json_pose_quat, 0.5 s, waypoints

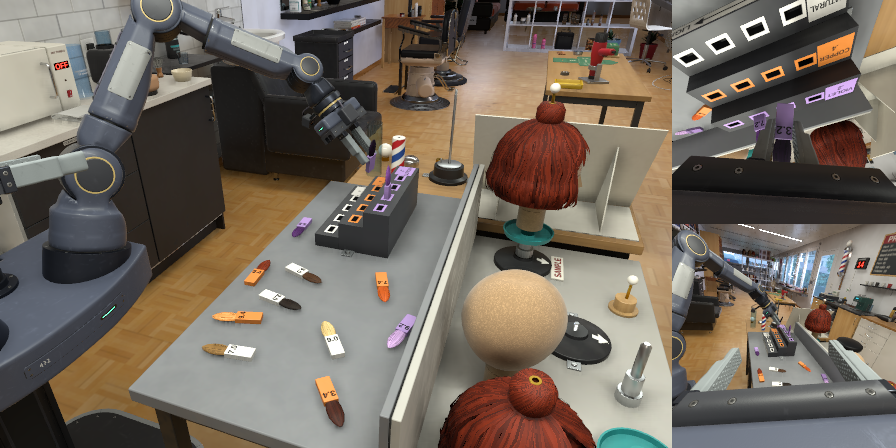R 342 -87 358, 29 95 -7, 93 -27 24, 110. L 519 534 168, 66 -2 -75, 33 91 26, 21. Base. Camera 836 -460 559, -32 82 -48, 93 36 -2
{"right": {"position": [0.342, -0.087, 0.358], "rotation": [0.335, -0.532, -0.503, -0.594], "gripper": 0.110}, "left": {"position": [0.519, 0.534, 0.168], "rotation": [0.344, 0.204, 0.914, 0.063], "gripper": 0.021}, "base": [0.000, 0.000, 0.000]}

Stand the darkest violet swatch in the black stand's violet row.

{"right": {"rotation": [0.334, -0.531, -0.503, -0.594]}, "left": {"position": [0.561, 0.584, 0.158], "rotation": [0.438, 0.043, 0.898, 0.012], "gripper": 0.000}}
